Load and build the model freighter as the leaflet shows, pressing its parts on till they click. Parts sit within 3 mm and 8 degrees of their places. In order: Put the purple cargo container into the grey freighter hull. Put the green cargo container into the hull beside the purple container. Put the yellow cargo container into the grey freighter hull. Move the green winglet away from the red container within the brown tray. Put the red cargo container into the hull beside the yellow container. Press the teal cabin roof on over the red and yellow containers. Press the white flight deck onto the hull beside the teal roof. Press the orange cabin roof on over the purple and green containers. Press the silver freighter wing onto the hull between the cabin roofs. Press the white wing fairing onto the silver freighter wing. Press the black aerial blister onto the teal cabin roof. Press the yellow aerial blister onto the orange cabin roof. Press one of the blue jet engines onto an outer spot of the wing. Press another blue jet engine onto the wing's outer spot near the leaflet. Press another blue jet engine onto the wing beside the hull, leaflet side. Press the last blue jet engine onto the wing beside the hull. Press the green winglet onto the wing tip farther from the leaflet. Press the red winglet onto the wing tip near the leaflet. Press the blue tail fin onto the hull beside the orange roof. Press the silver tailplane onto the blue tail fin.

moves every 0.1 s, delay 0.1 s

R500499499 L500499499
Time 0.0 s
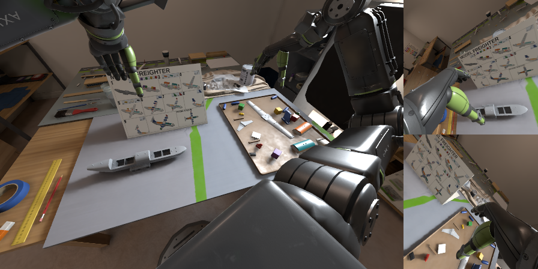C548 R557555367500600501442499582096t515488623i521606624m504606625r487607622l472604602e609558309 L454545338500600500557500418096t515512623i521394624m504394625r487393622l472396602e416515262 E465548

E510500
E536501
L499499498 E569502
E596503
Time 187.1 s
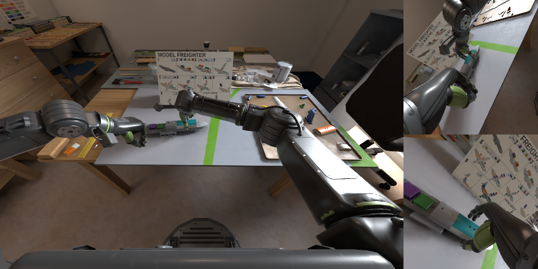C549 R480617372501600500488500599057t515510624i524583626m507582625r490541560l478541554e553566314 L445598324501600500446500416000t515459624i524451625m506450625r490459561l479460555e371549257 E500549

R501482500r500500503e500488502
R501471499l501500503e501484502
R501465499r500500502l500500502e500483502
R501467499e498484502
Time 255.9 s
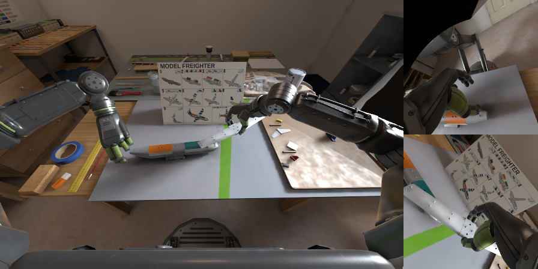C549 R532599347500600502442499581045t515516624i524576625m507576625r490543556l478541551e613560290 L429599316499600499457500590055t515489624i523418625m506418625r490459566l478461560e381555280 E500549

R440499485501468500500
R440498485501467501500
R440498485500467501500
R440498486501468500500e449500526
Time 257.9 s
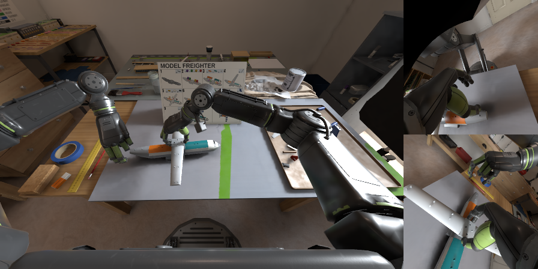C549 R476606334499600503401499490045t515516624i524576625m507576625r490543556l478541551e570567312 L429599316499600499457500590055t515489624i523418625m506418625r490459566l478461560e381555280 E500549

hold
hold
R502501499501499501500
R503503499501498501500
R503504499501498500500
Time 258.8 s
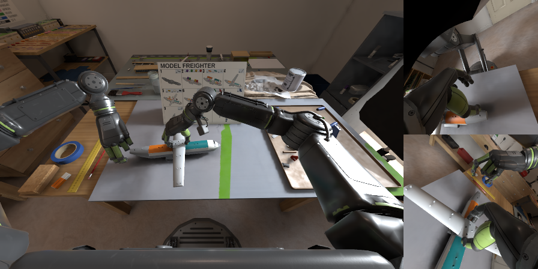C549 R477608333498600504401499487045t515516624i524576625m507576625r490543556l478541551e571568312 L429599316499600499457500590055t515489624i523418625m506418625r490459566l478461560e381555280 E500549

hold
hold
R500499499
R499500499
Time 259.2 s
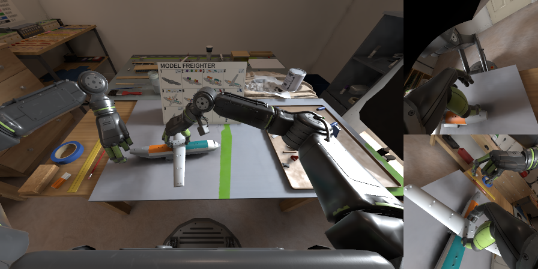C549 R477608333498600504401499487045t515516624i524576625m507576625r490543556l478541551e572568312 L429599316499600499457500590055t515489624i523418625m506418625r490459566l478461560e381555280 E500549

R499501499
R499502500
R499502500
R499501500
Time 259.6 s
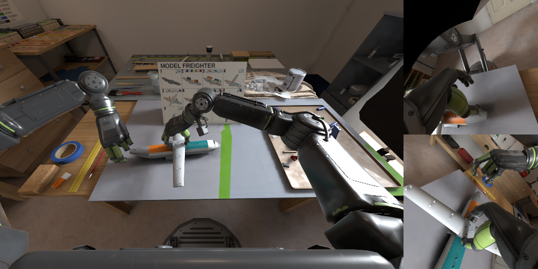C549 R476609334498600504401499487045t515516624i524576625m507576625r490543556l478541551e571569312 L429599316499600499457500590055t515489624i523418625m506418625r490459566l478461560e381555280 E500549

R500501500
R500501500
R500501500
hold
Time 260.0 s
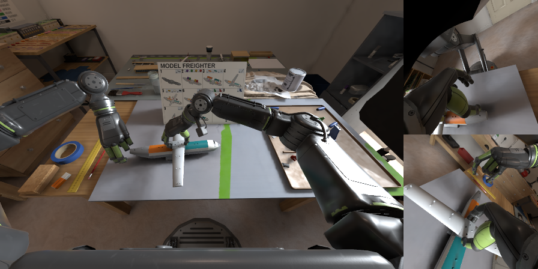C549 R476610334498600504401499487045t515516624i524576625m507576625r490543556l478541551e570570312 L429599316499600499457500590055t515489624i523418625m506418625r490459566l478461560e381555280 E500549

R501501499
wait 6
R501501499t501506499i499497500m500498500
Rt500501500i500499500m500499500
Rt500498500i500502500m500502500
Rt500496500i500504500m500504500
Rt500496500i500506500m500506500r500499502l500499502
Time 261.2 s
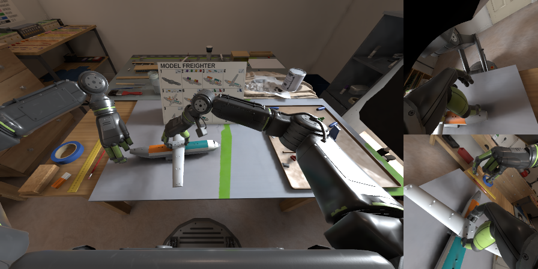C549 R476611334498600505401499487048t516514624i524577625m507577625r490543556l478541551e570570312 L429599316499600499457500590055t515489624i523418625m506418625r490459566l478461560e381555280 E500549

Rt500496500r500496504l500499504
Ri500502500r500499505l500499503
Rt499496500r500499503l501499505
R502497499499500500500r500500502
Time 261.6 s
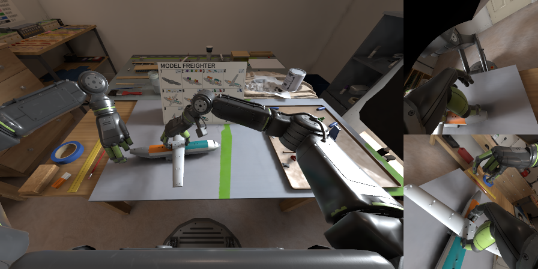C549 R476611334498600504401499487056t515512624i524583625m507583625r490541560l478540554e570570312 L430599316499600499457500590055t515489624i523418625m506418625r490459566l478461560e381555280 E500549

R502492499m499500500r500500502l501499504
R501489500498500500500t500499500r500500502l500500502
R500490500497500499500t500501500r500500502
R500493500498500499500t500502500r500500502
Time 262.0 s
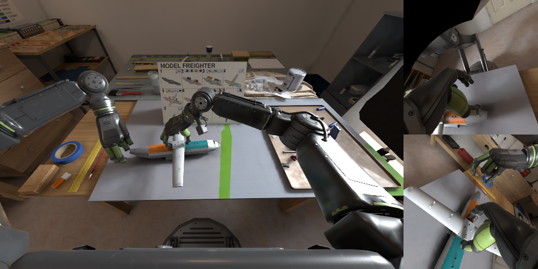C549 R476609334499600502401499487059t515509624i524583625m506583625r490541563l479539559e570569312 L429599316499600499457500590055t515489624i523418625m506418625r490459566l478461560e381555280 E500549

R501496500499500499500r500500502
Rr500500502
R501499499
Rt500512500i500488500m500488500
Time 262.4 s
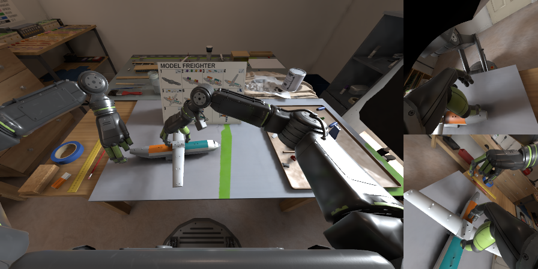C549 R476607334500600500401500487057t515510624i524583625m506583625r490541565l478539559e569568312 L429599316499600499457500590055t515489624i523418625m506418625r490459566l478461560e381555280 E500549

hold
Rt500511500i500488500m500488500
Rt500508500i500495500m500495500
Rt500503500i500496500m500496500
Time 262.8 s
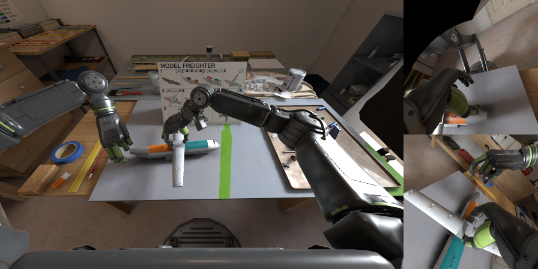C549 R476607334500600500401500487034t515522624i524571625m506571625r490541566l478539559e569568312 L429599316499600499457500590055t515489624i523418625m506418625r490459566l478461560e381555280 E500549

Rt500503500
Rt500503499i499497500m500498500
Rt500501500i499500500m501500500
R501500499t500506498i499497499m500497499r500500499
R501503499t500500501i501500500m500500501r500499500
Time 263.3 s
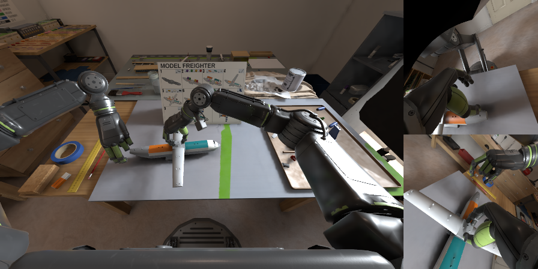C549 R476607334500600500401500487024t515527624i523566625m506567625r490541566l478539559e569568312 L429599316499600499457500590055t515489624i523418625m506418625r490459566l478461560e381555280 E500549

R501504499t500499500i501501500m500500501
R501503500r500500501e500499500
R501502499t500499500
hold
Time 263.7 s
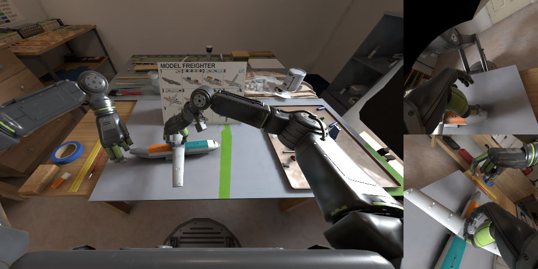C549 R476609334500600500401500487023t515528624i524566625m506566625r490540566l478539559e569568312 L429599316499600499457500590055t515489624i523418625m506418625r490459566l478461560e381555280 E500549

hold
Rm500501500
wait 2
R501503499m500501500
R501506499
R501508499
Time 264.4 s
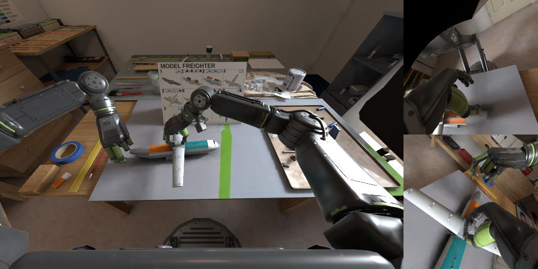C549 R476609334500600500401500487024t515527624i524566625m506566625r490540566l478539559e569568313 L429599316499600499457500590055t515489624i523418625m506418625r490459566l478461560e381555280 E500549

R501511500i499500501
R502513500m500502501
R502515500
R502516500t500501501m500502501
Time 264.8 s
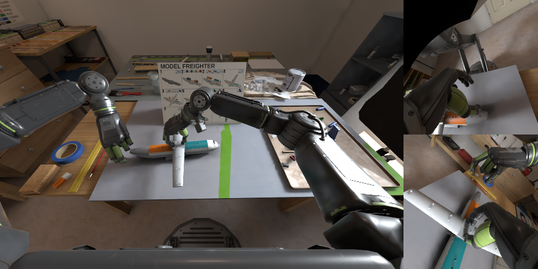C549 R475609335499600500401499487024t515526624i524565625m506566625r490540566l478539559e568569313 L429599316499600499457500590055t515489624i523418625m506418625r490459566l478461560e381555281 E500549

R502515500
R502511500t501502501
R502506500t501495500i500508500m500508500
R502499500t501493500i500511500m500510500
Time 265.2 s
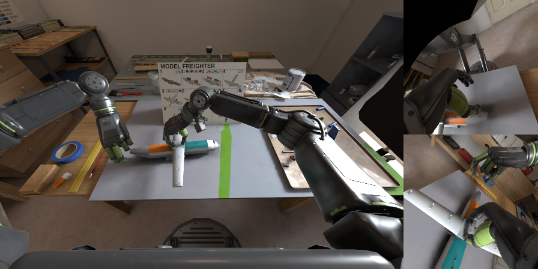C549 R476609335500600500401500487024t515527625i523565626m506567625r490540566l478539559e568568313 L429599316499600499457500590055t515489624i523418625m506418625r490459566l478461560e381555280 E500549

R502491500t501491500i500511500m500509500
R501483499t500494500i500507500
R501481498t499499500i500499500m500499500
R501485498i500497500m500497500
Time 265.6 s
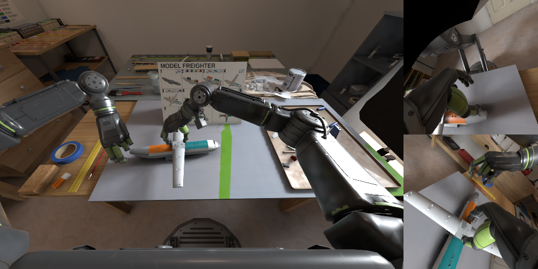C549 R476605334500600500401500487043t516519625i523577625m506577625r490540566l478539559e569567313 L429599316499600499457500590055t515489624i523418625m506418625r490459566l478461560e381555280 E500549

R501490499m500497500
Rt500501500m500498500
Ri500499500
hold
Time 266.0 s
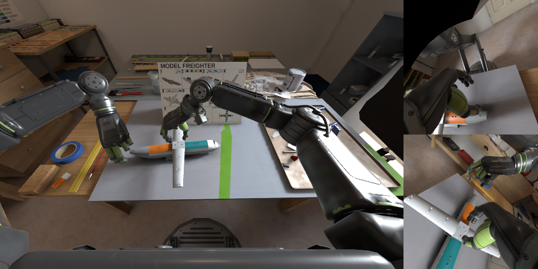C549 R476602334500600500401500487038t515520625i523573625m506573625r490540566l478539559e569565313 L429599316499600499457500590055t515489624i523418625m506418625r490459566l478461560e381555280 E500549

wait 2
Rt500499500i500502501m500499500
Rt500493501i499510502m499492496
Rt500481501i496521501m499478480
Rt500473499i493526498m500473461
Rt500476497i494521496m501482457
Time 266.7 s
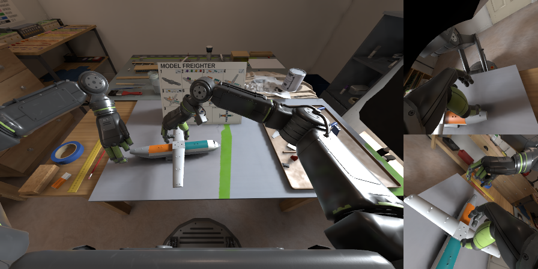C549 R476602334500600500401500487051t515507626i521590627m505555611r490540566l478539559e569565313 L429599316499600499457500590055t515489624i523418625m506418625r490459566l478461560e381555280 E500549

Ri496511497m501494473
Rm501498492
Rm500500497
hold
R501493499t500515501i499488502
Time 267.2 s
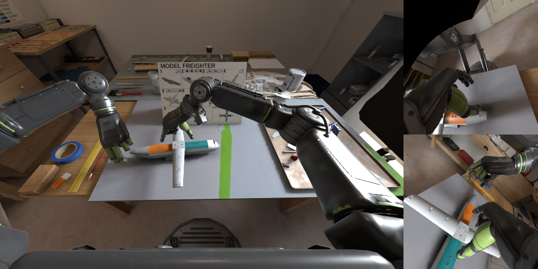C549 R476602334500600500401500487071t515488623i515606624m506543576r490540566l478539559e569565313 L429599316499600499457500590055t515489624i523418625m506418625r490459566l478461559e381555280 E500549

R501483499t500517499
R513480500500502500500t500514496i500488500e511487500
R535487502500506500500t500510490i500489492
R554494503500510500500t501510486i501489487
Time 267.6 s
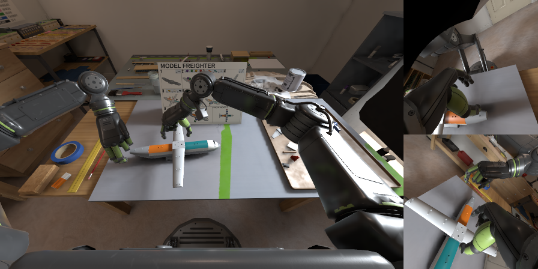C549 R478596334500600500401500488048t515505622i515593626m506544574r490540566l478539559e571561313 L430599316499600499457500590055t515489624i523418625m506418625r490459566l478461560e381555280 E500549

R563498503500512500500t501507494i500494494
R565499504499512500500t500505499i501494496m500500498r500500498l501500499
R564500504499511500500t500501498i500499498m500499500r500500499l501500500e552498471
R564500503500511500500t500504496i500496498m500500499r500500499l500500499
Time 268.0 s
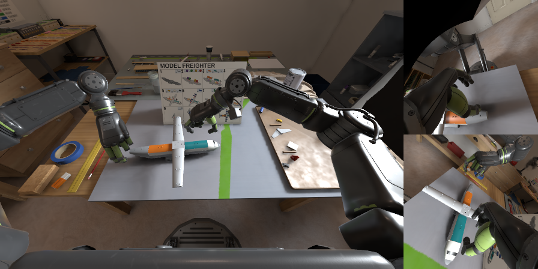C549 R503595336500600500400500505032t516515613i515581616m506544574r490540566l479539559e593562305 L429599316499600499457500590055t515489624i523418625m506418625r490459566l478461560e381555280 E500549

R565499504500512500500t500508496i500494499m500500497r500500497l500500497
R565499504499512500500t500498498i500500495m500500501r500500501l500500501
R565499504499512499500t500498501i500502499m500500501r500500501l500500501
R565500504500512499500t500495500i500504497m500500502r500500502l500500502
